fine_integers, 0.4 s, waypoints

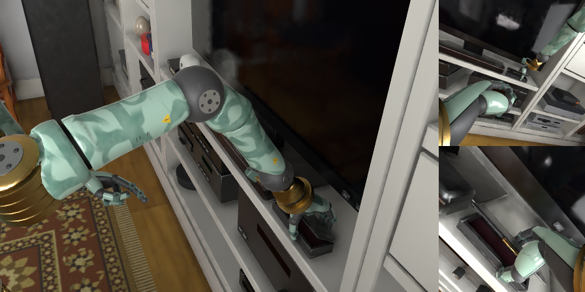R 433 -461 14, -1 1 -100, 72 -70 -2, 45, tips 13 10 104, 18 67 105, 4 67 105. L 277 -142 84, -50 -78 -37, -86 50 9, 0, tips 28 -65 80, 24 -92 102, 4 -34 54. Camera -179 -530 603, 77 32 -55, 39 -92 0
43319,-46149,1424,-28777,-12203,31,4457,1298,993,10438,1774,6708,10547,396,6710,10545,27650,-14210,8438,10478,-17000,5915,0,2765,-6526,7976,2401,-9206,10197,431,-3379,5388

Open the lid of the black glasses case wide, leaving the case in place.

43380,-46153,1335,-28772,-12197,30,4153,1296,874,10441,1764,6806,10548,395,6808,10544,27726,-14263,8414,10476,-16998,5910,0,2764,-6519,7973,2410,-9224,10190,447,-3394,5444
